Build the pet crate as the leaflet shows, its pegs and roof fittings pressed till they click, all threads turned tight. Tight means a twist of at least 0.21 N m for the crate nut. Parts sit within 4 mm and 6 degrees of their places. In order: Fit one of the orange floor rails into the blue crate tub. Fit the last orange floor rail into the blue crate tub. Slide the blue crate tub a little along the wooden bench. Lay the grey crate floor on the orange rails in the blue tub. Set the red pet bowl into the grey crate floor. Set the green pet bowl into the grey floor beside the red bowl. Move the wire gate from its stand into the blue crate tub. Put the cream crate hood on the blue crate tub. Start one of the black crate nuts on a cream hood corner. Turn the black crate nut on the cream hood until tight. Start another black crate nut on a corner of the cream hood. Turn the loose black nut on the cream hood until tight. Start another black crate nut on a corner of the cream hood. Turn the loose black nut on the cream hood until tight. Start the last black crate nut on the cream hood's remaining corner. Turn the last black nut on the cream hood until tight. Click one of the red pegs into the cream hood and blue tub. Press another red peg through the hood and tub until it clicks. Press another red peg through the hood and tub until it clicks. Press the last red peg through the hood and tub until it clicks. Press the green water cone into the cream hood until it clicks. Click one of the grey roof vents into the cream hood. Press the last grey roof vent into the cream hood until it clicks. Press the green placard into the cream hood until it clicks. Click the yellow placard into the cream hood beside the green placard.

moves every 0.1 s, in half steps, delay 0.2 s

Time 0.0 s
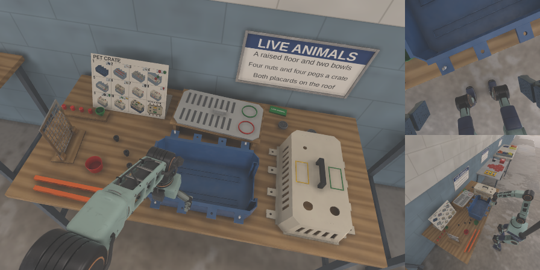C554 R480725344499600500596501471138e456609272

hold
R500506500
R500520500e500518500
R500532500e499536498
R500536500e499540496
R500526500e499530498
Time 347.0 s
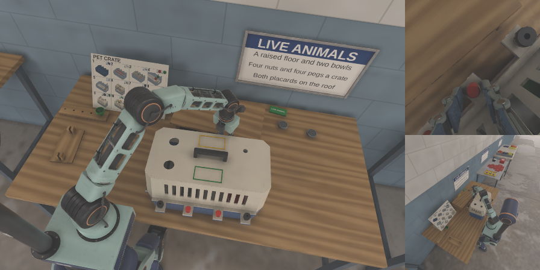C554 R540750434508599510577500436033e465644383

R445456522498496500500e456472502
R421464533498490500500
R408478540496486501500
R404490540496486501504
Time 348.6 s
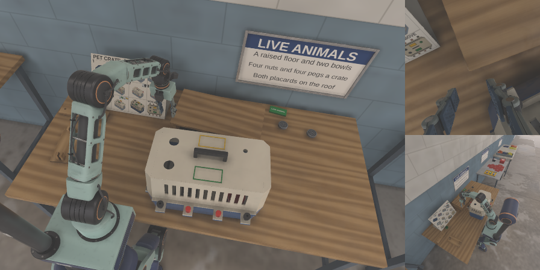C554 R466741463504600505595498469052e429633387

R405518536498486502500
R401520535498484502503
R401518535498484500500
R403516534498484500503
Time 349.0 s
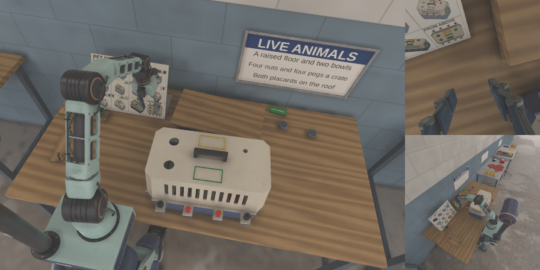C554 R444745471503600504598498480059e422636392

R405518534498484502500
R405520534498486502500e460532528
R403518534498486502500
R401518535498484502500
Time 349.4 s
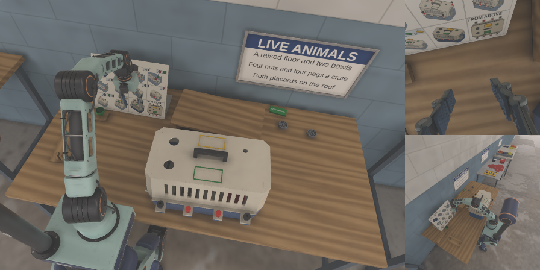C554 R423749478502600502600499492063e414643398

R405518534498484502500
R405520534498486502500
R403520534500488502500
R403518534500490502500
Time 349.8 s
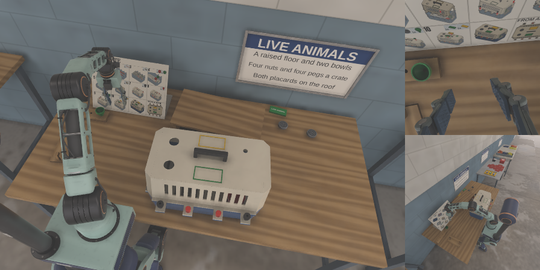C554 R401753486500600500600500504063e406652405

R416516530
R431514525
R450510517
R471506509
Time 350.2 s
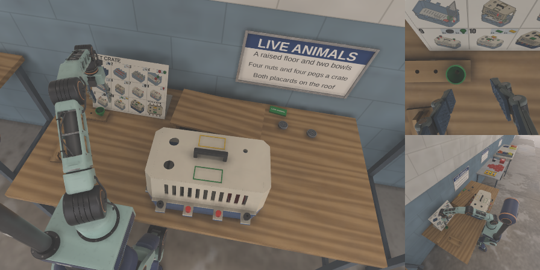C554 R381757493500600500600500510063e398665410

R487502505
hold
hold
hold
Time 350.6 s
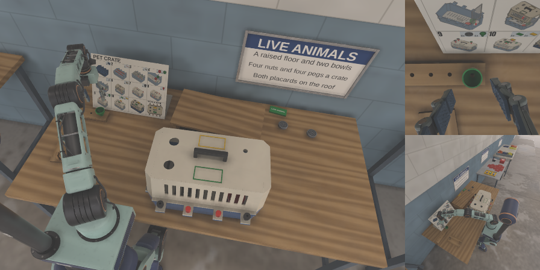C554 R375758495500600500600500510063e396668411

hold
hold
R500500502
hold
hold
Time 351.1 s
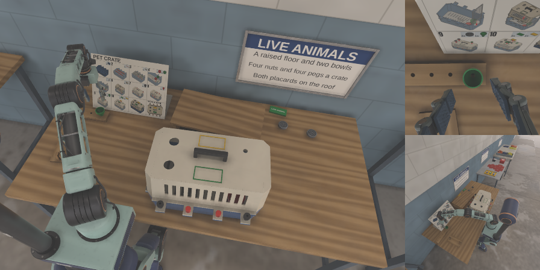C554 R375758495499600500600501510063e396668411

hold
R502520500
R502542498
R499562496
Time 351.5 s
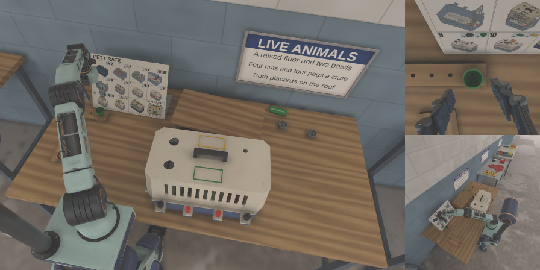C554 R376760495499600500600501510063e396669412

R499568496
R500564498
R500554498
R500540500
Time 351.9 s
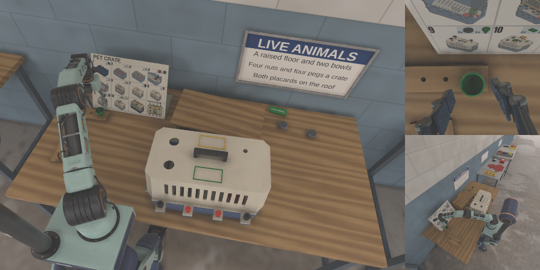C554 R376774494499600500600501509063e396674413

R500528500
R500514502
R500504500
hold
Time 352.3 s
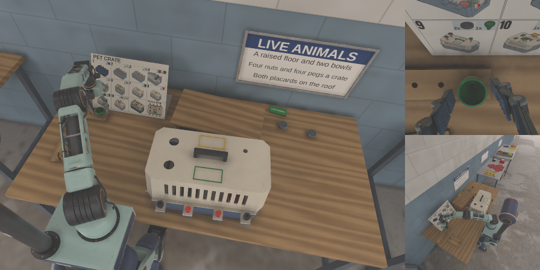C554 R376780494499600500600501509063e395677415

hold
R500500500500500500473
hold
hold
hold
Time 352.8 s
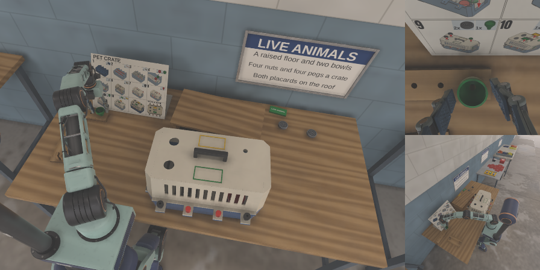C554 R376780494499600500600501509052e395677414

hold
hold
hold
hold
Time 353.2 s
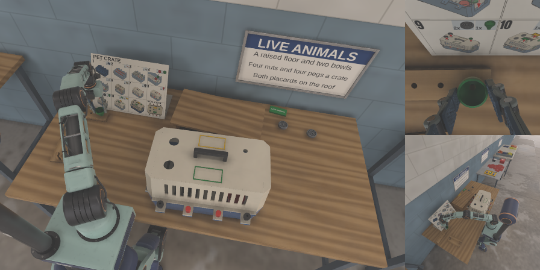C554 R376780494499600500600501509046e395677414

R500478500
R502454498
R515438493
R532434486
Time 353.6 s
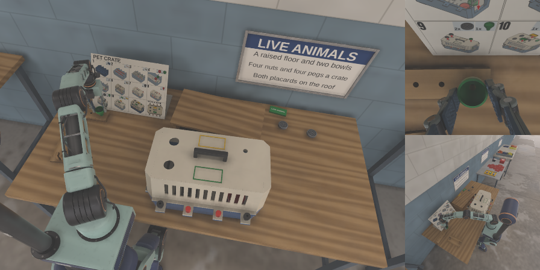C554 R376775494499600500600501509046e396674413

R554432476
R571436466
R581442463
R583446462
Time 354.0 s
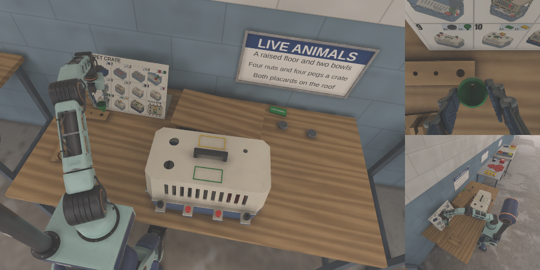C554 R387761489499600501600501509046e402658408

R584450462
R588454459
R588456459
R586456460e530460464
